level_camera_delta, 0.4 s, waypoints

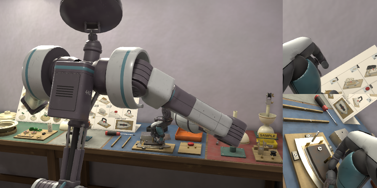R 99 641 1700, 2 100 -1, -46 1 89, 0, tips 24 46 134, 27 70 137, 9 54 93. L -215 335 2042, 9 93 35, -23 36 -90, 39, tips 22 -17 145, 22 -99 147, 9 -54 92. Base. Camera 677, 0 20 98, 100 0 0

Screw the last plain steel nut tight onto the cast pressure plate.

R500500501500504501500t504528481i506473480m500500497 L500500500500500500501t500500501i500501500m500500500 B500500500
